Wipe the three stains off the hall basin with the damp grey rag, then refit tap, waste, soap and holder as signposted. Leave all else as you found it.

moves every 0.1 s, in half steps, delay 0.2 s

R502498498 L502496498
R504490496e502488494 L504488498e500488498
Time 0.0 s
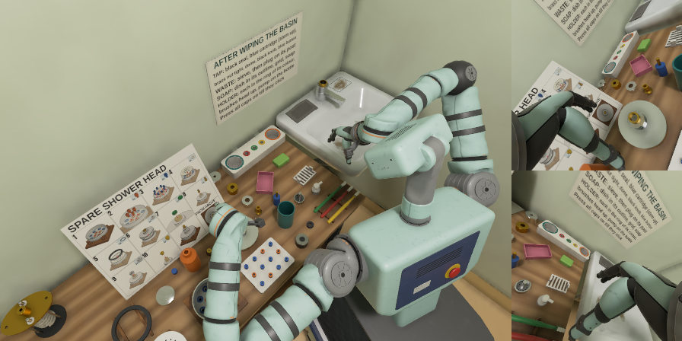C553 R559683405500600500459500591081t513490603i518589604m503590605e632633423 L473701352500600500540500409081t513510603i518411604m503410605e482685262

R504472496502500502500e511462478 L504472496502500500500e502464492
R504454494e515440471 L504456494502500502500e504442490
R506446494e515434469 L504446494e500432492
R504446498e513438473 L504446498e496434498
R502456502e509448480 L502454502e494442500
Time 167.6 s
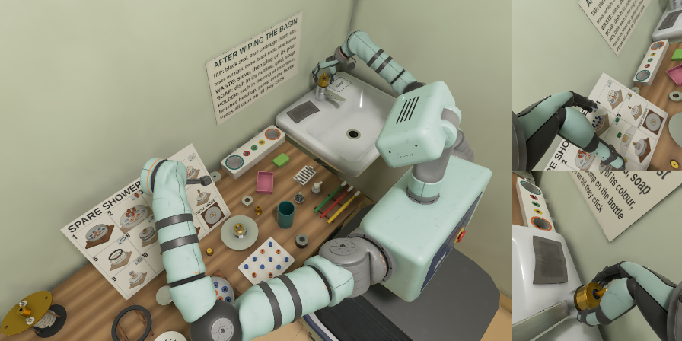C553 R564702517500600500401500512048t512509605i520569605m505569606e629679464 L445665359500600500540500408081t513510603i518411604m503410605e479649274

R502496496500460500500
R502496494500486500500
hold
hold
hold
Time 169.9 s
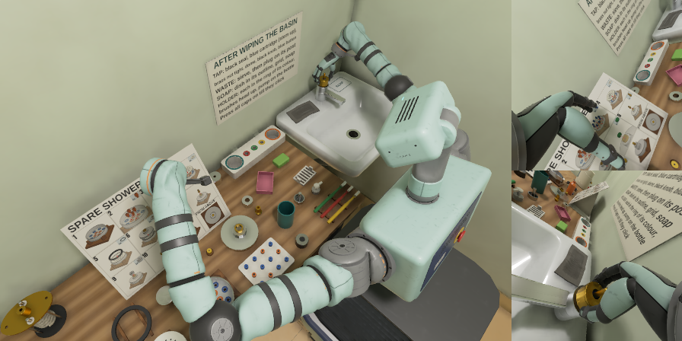C553 R563702517500600500404500472035t513515604i520562605m506562605e618673463 L445665359500600500540500408081t513510603i518411604m503410605e479649274

R504496498500592500500
R504496496502602500500
R502496496502604502500e548504496
R502496496500604502500
R502496496500604502500t504517496m499490497
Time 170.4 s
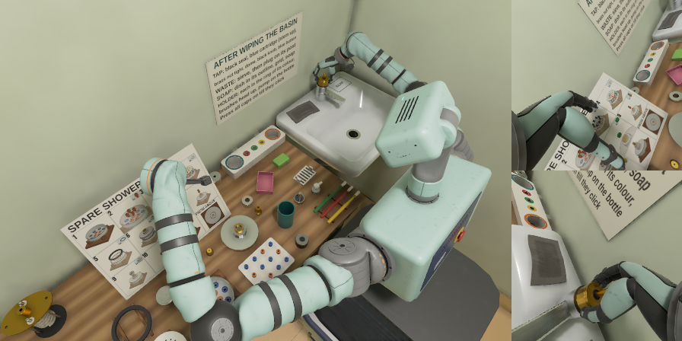C553 R564702517501600501415500553034t511515604i520562605m506562605e639680463 L445665359500600500540500408081t513510603i518411604m503410605e479649274

R500496496500604500500
R500496496500604500500
R500496496502606500500
R500496496502604500500
R500496498500592500500
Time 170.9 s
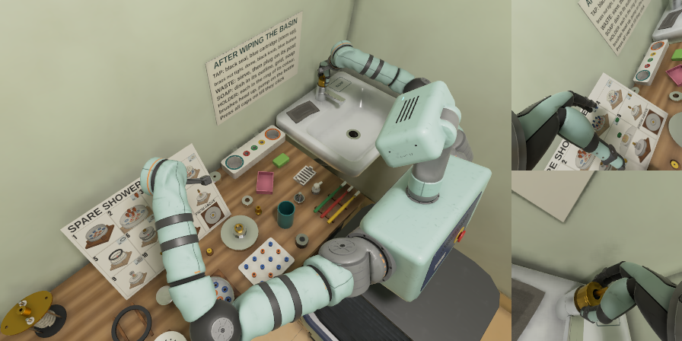C553 R564702517500600500498500600034t512515604i520562605m505562605e632676464 L445665359500600500540500408081t513510603i518411604m503410605e479649274

R500496498500574498500
R500494496502544498500
hold
hold
hold
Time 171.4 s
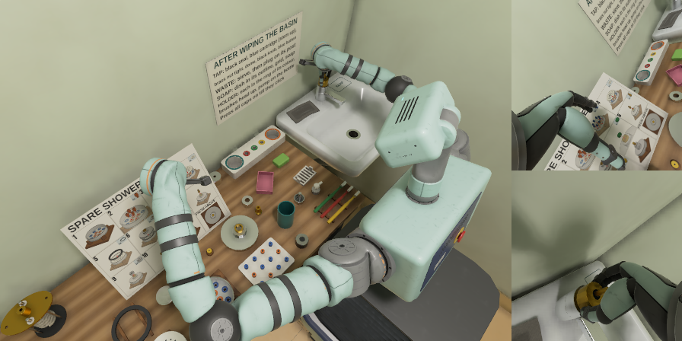C553 R564702517500600500551499586034t512515604i520562605m505562605e619674463 L445665359500600500540500408081t513510603i518411604m503410605e479649274

R500496498500494500500t503513498i499493499m500493498
R500496498500486500500t501504500i500498500m500497500
R500494498500470500500t500499500i500501500m500501500
R500496498498450500500t499499500i500501500m500501500
R500498498498428500500t499498500i500502500m500502500
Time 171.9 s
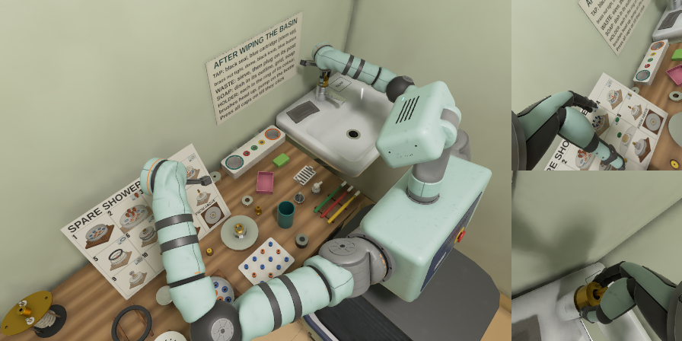C553 R564702517501600501540499592037t512514604i520563606m505562606e621674464 L445665359500600500540500408081t513510603i518411604m503410605e479649274

R502496498500410500500t499498500i500502500m500502500
R502496498500402500500t500495500i500505500m500506500
R504496498500400502500i500505500m500506499
R504496498500402502500t501497500m500504499
R502496500500402500500t501499500
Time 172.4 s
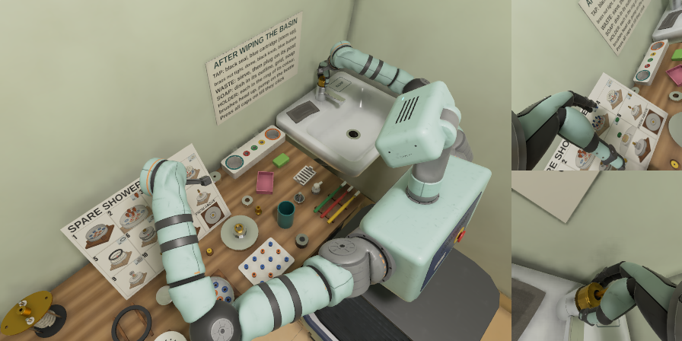C553 R563702516501600501459500591046t512510604i520568606m505569606e638678463 L445665359500600500540500408081t513510603i518411604m503410605e479649274

R502498500498402500500
R502498500498402500500
R502498500500402502500
R502496498500402502500
R502496498502414500500
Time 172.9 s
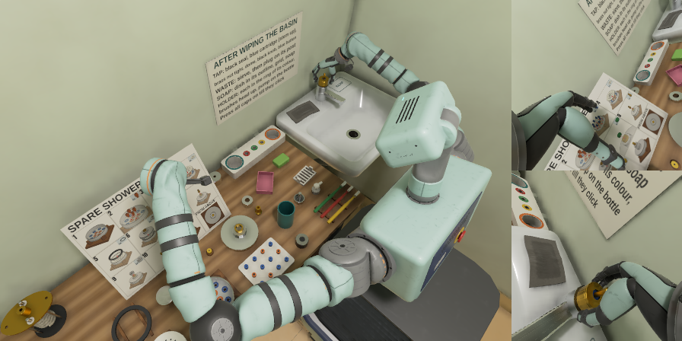C553 R564702517500600500402500522049t512509604i520570606m505570605e635680463 L445665359500600500540500408081t513510603i518411604m503410605e479649274

R500496496502430500500
R500496496500460500500
R502496496500486498500
hold
hold
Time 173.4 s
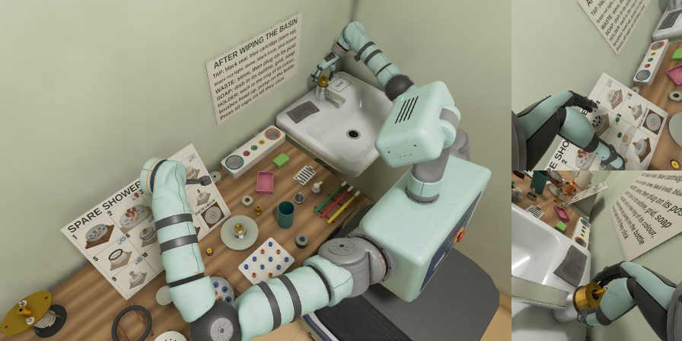C553 R563702517499600500405499470049t512509604i520570606m505570605e619673463 L445665359500600500540500408081t513510603i518411604m503410605e479649274

hold
R502498496
Rt500506500i500495500m500495500
hold
Ri500495500
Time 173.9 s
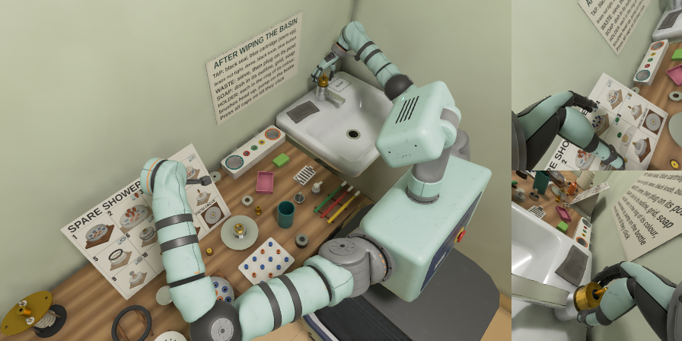C553 R563702517500600500405500470047t512510604i520569606m505569605e618672463 L445665359500600500540500408081t513510603i518411604m503410605e479649274

Rt500501500i500495500m500495500
Rt500499500i500494500m500495500
Ri500494500
Rt500501500i500499500m501500500
Rt501508499i499497499m500499499
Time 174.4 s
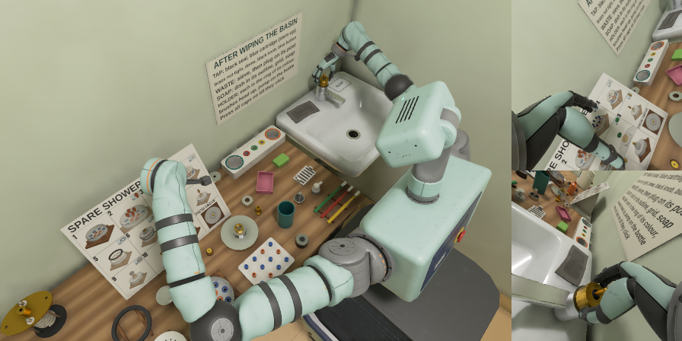C553 R563702517500600500405500470038t512512605i520562606m505562605e618672463 L445665359500600500540500408081t513510603i518411604m503410605e479649274

Rt501515498i499494499m500496499
Rt501518497i499492498m500493498
R502496498500510500500t501516497i499491498
R502496498500524500500t502517497i499489498m500491498
R504496496502548500500
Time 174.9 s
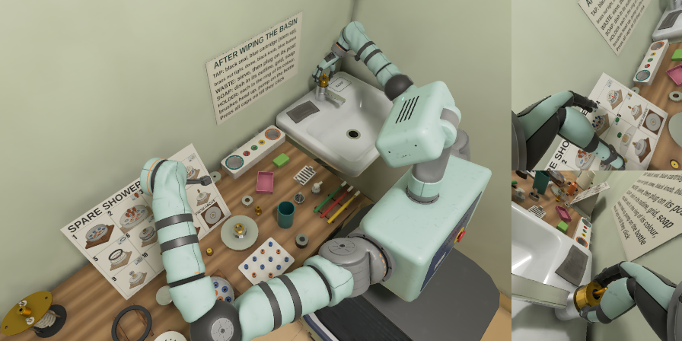C553 R563702517500600500404500473035t512515604i520562605m506562605e619673464 L445665359500600500540500408081t513510603i518411604m503410605e479649274

R504496498502580500500
R504498498500598502500
R502496496500602502500e558512495
R502496496500604502500
R500498496500606502500
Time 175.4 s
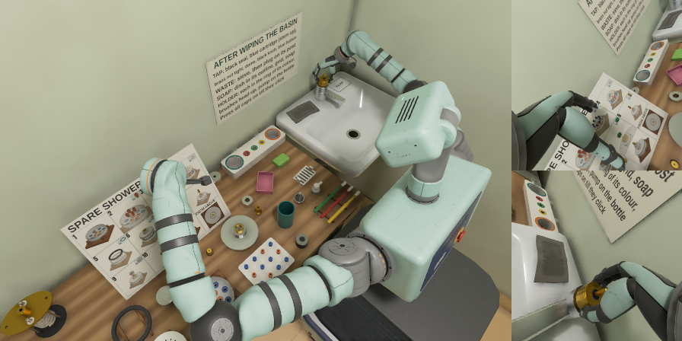C553 R564702517501600500410501544035t511515605i520562606m506562605e638680463 L445664359500600500540500408081t513510603i518411604m503410605e479649274

R500498496500604502500
R500496496500604500500
R500496496500606500500
R500496498502606500500t505516497
R500496498502598498500
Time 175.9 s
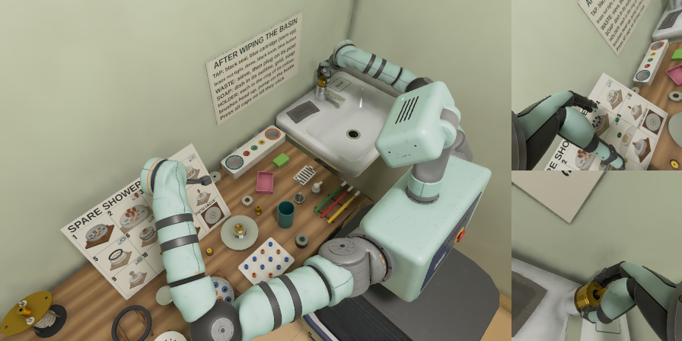C553 R564702517500600499478501598035t510515604i520562606m506562605e637676464 L445665359500600500540500408081t513510603i518411604m503410605e479649274

R500496496500586498500
R500496496500560498500
R500496496502528498500t506517497
hold
R502496496500502500500
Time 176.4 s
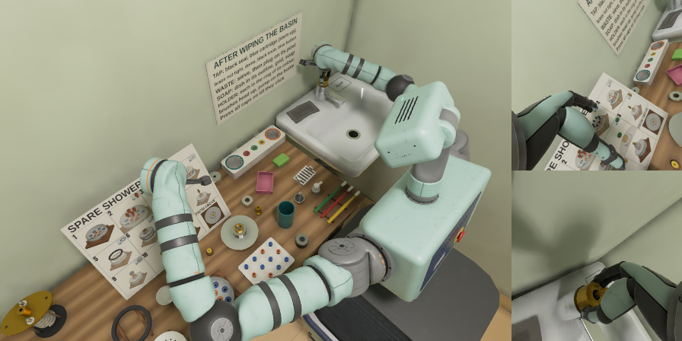C553 R564702517501600500549500587035t510515604i521561606m506562605e619673464 L445665359500600500540500408081t513510603i518411604m503410605e479649274

hold
R500496498498498500500t503509499i499495499m500495499
R500496498500492500500t499500500i499500500m501500500
R502496496500478500500t500499500i500501500m500501500
R502496496500460500500t500498500i500502500m500501500
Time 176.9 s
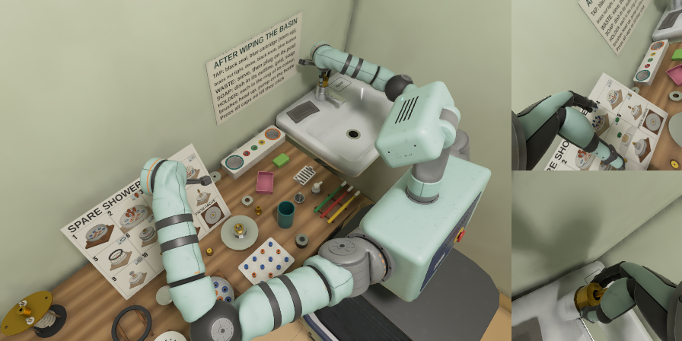C553 R564702517501600500548499588036t512514605i521562606m506563606e619673464 L445665359500600500540500408081t513510603i518411604m503410605e479649274

R502496498500448500500t500498500i500502500m500502500
R502496498500442502500t500497500i500502500m500502500
R502496498500444502500t500495500i500507500m500507500
R502496498500450500500t501496500i500506500m500505500
R502498500500466500500t501498500i499503500m500503500
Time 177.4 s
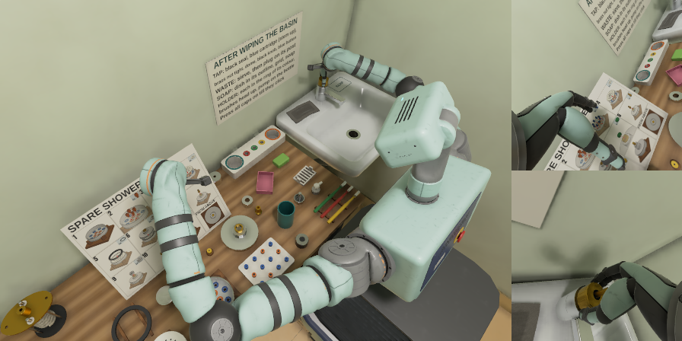C553 R563702516500600501503499600044t511511605i521566606m506567606e631675464 L445665359500600500540500408081t513510603i518411604m503410605e479649274

R504498500500484500500
R502496498
hold
hold
Rt500506500i500496500m499494500
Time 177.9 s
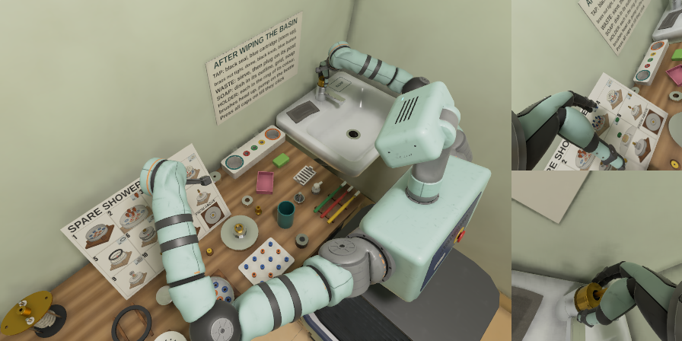C553 R563702517500600501487499599049t512509605i520570606m506570606e634676464 L445665359500600500540500408081t513510603i518411604m503410605e479649274

hold
Rm500494500
Rt500504500i500494500m500494500
Rt500501500i500494500m500494500
Rt500499499i500493499m500499499
Rt501507499i500496499m500496498
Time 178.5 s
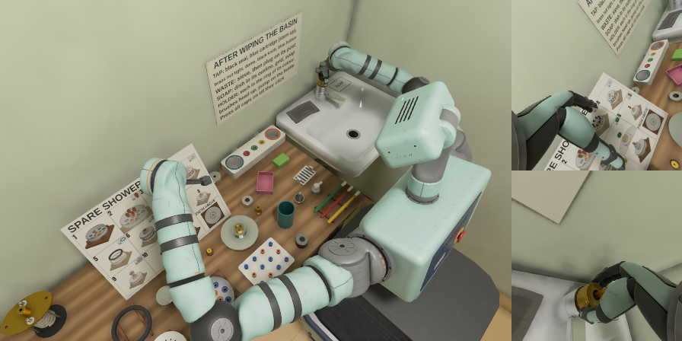C553 R564702517500600501487499599038t512514605i520564606m505564606e634676464 L445665359500600500540500408081t513510603i518411604m503410605e479649274

Rt502522495i499490497m500490496
Rt503533490i498485496m499484495
Rt503530490
R502496498500508500500t503530491i498485496
R502496498500524500500t504532489i498483496m500483494
R502496498500534500500t504534487i498482495m500482493
R504496498500536500500
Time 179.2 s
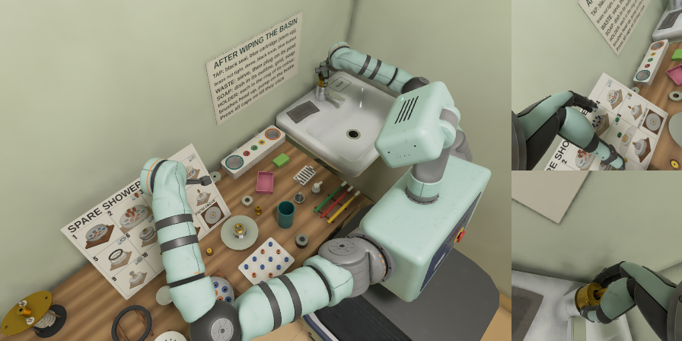C553 R563702516501600501489499599033t512516604i520562605m504562605e633676464 L445665359500600500540500408081t513510603i518411604m503410605e479649274

R504496498500538500500t507534487
R504496498500538500500
R504496498500534500500
R504496498500532500500
R504496498500526500500
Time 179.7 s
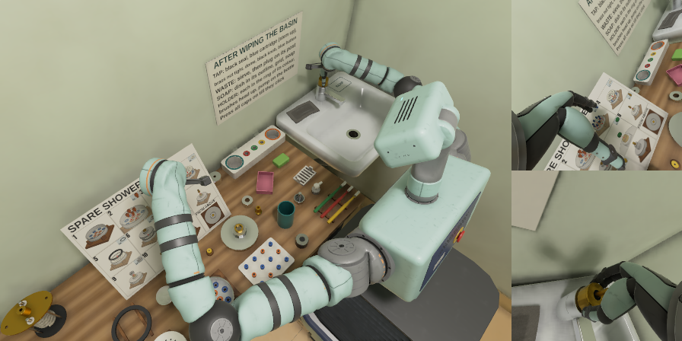C553 R563702517501600500526500597033t509517604i521561605m505562605e624674464 L445665359500600500540500408081t513510603i518411604m503410605e479649274

R504496498500520500500
R504496498500514500500t511534487m500481493
hold
hold
Rt510526492i497487496m499485495
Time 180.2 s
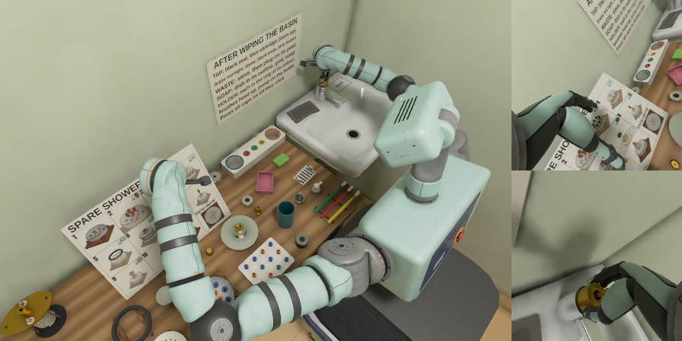C553 R563702517501600500543499590033t508517604i522561605m506563605e620674464 L445665359500600500540500408081t513510603i518411604m503410605e479649274

Rt503509499i499495499m499495499
Rt499500500i500501500m499500500
Rt500499500m500501500
Rt500499500i500502500m500502500
Rt500499500i500502500m500502500
Rt501494500i499505500m500506500
Rt503491500i499509500m500509500
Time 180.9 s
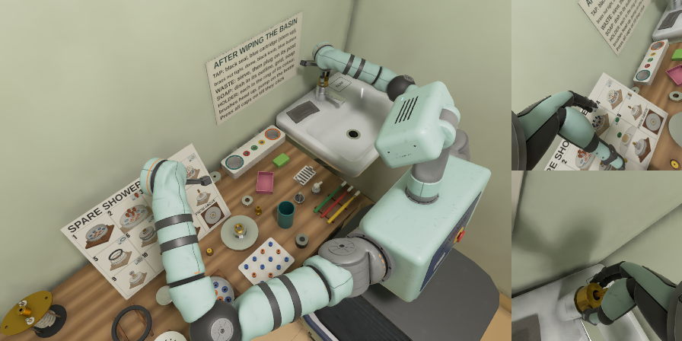C553 R564702517501600500543500590039t507513604i522563605m506565606e620674464 L445665359500600500540500408081t513510603i518411604m503410605e479649274

Rt504494500i498506500m500506500
Rt504498500m500501500
hold
hold
R502472496t501495500i500506500m500505500
R502446496500498500500
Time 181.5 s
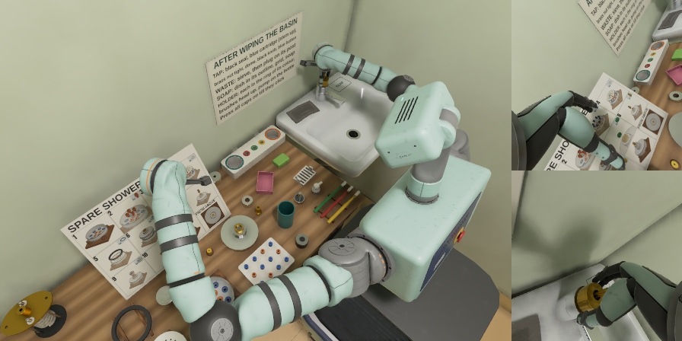C553 R563702517501600500543500590052t512507604i520571605m506571606e620674464 L445665359500600500540500408081t513510603i518411604m503410605e479649274

R498430490500492500500
R493428482500484500500
R483444469500470500500
R476466457500456498500
R474490451500448500500
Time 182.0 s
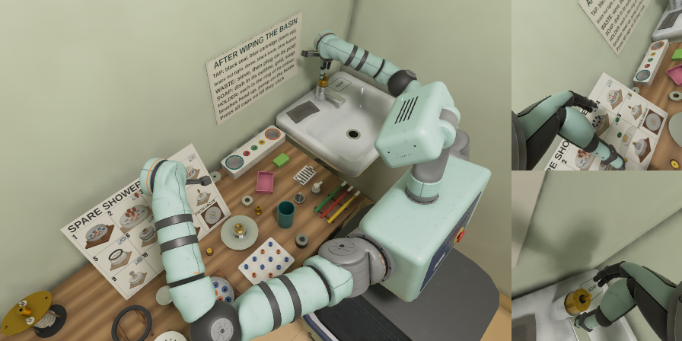C553 R562689515501600500537499593061t513502604i520576605m506576606e620667464 L445665359500600500540500408081t513510603i518411604m503410605e479649274

R472508449500446500500
R468518443498446500500
R465524438498448500500
R459528432498452502500
R455530426498456502500e488540495
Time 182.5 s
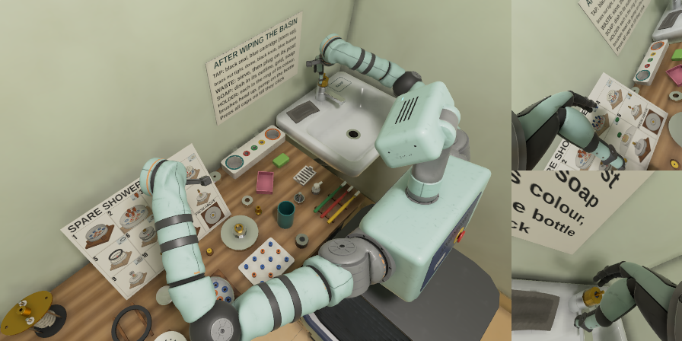C553 R553688500501600501486499599062t513502604i520576605m506576606e625672464 L445665359500600500540500408081t513510603i518411604m503410605e479649274

R455532422498462500500e480540493
R455532422500466500500
R461526432500474500500
R470520447498484500500
R482512465498490502500
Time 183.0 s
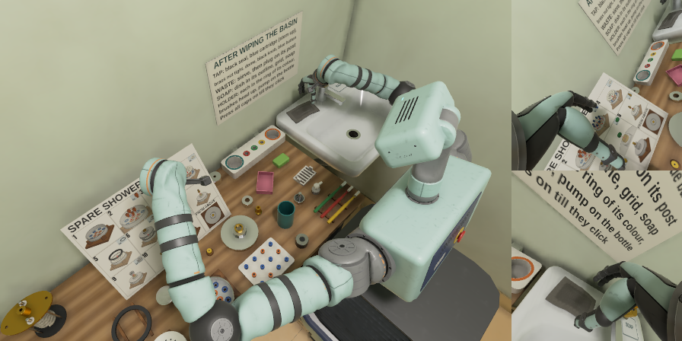C553 R540697480501600502450499587062t513502604i520576605m506576606e621681463 L445665359500600500540500408081t513510603i518411604m503410605e479649274

R491506480498494502500
R498502490
hold
hold
hold
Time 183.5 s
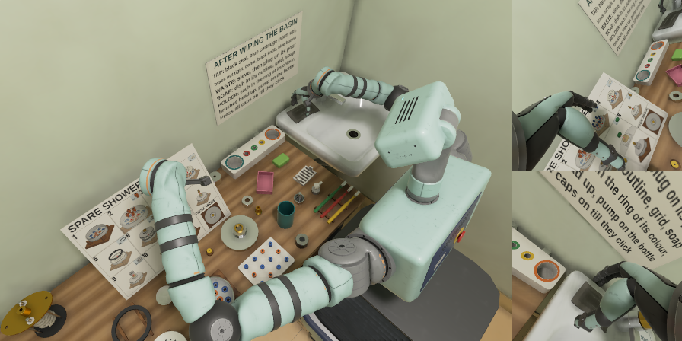C553 R536700473500600500444500583062t513502604i520576605m506576606e619683462 L445665359500600500540500408081t513510603i518411604m503410605e479649274

hold
hold
R502496502
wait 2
R504496500
hold
B500501500
B500509500
B500523500
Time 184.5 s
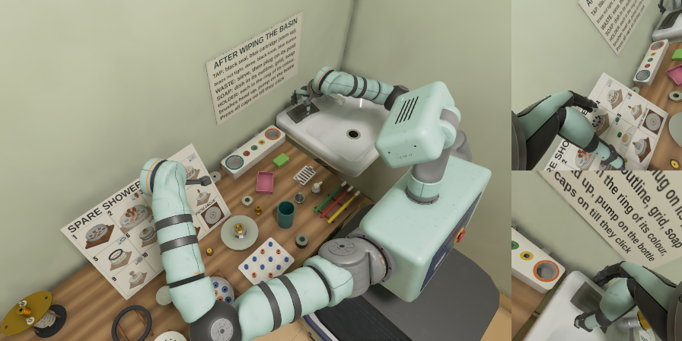C553 R536700473500600500444500583062t513502604i520576605m506576606e619683462 L445665359500600500540500408081t513510603i518411604m503410605e479649274

R496496494 B500537500
B499548500
B499553500
B500553500
B500547500
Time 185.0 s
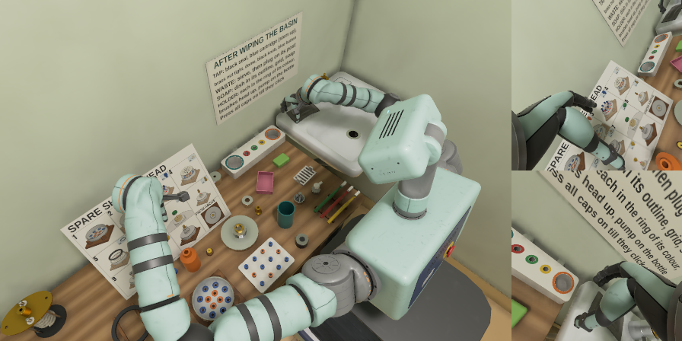C553 R521700458501600501444500583062t513502604i520576605m506576606e604683448 L429665344500600500540500408081t513510603i518411604m503410605e464649259

B500536500
B500522500
hold
hold
hold
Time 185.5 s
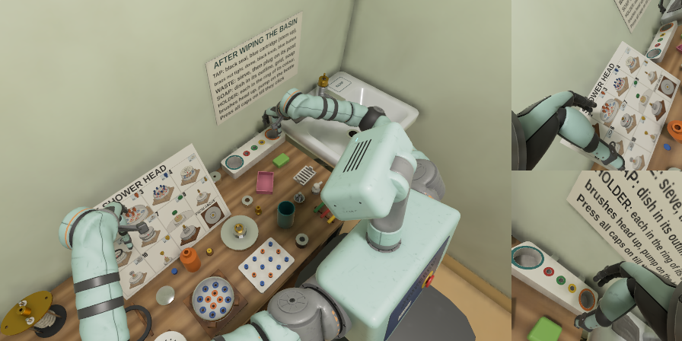C553 R509700447501600501445500583062t513502604i520576605m506576606e592683436 L417665332500600500540500408081t513510603i518411604m503410605e451649249

hold
hold
hold
hold
hold
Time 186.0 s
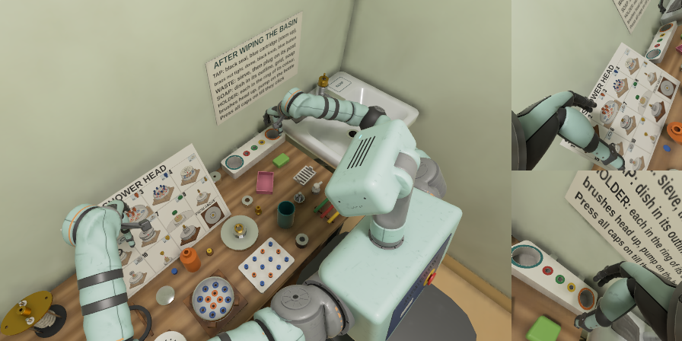C553 R509700447500600500445500583062t513502604i520576605m506576606e592683436 L418665333500600500540500408081t513510603i518411604m503410605e452649248

hold
hold
R495502484500496500500
R483510467500492500500
R470518445500488500500
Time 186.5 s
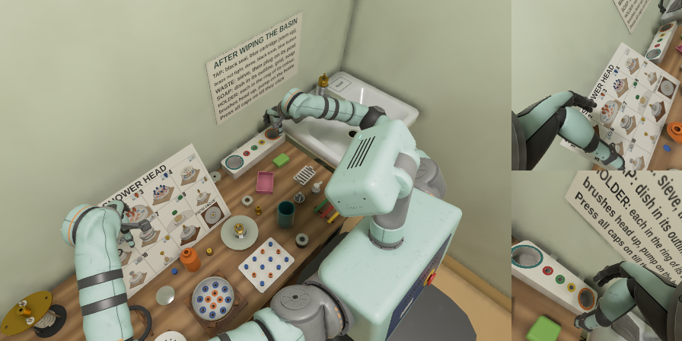C553 R509701446500600500444500583062t513502604i520576605m506576606e592683436 L418665333500600500540500408081t513510603i518411604m503410605e452649248

R459526426500484500500
R445532422500478500500
R435534423500470502500
R431534437498462502500
R426530455498458500500
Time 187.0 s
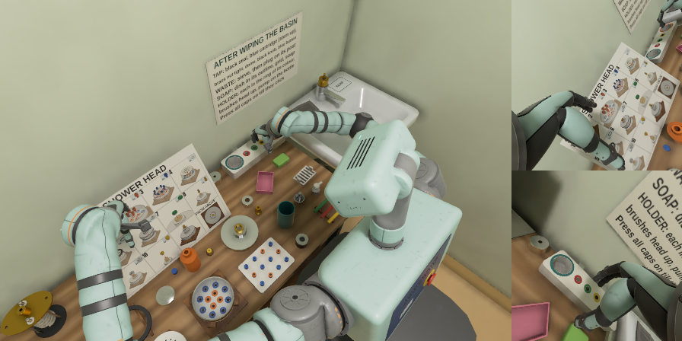C553 R495709428501600501429500571062t513502604i520576605m506576606e580689432 L418665333500600500540500408081t513510603i518411604m503410605e452649248

R423526471500456502500
R421524481500452502500
R420522491500450502500
R422522497498450502500
R424524499498452504500
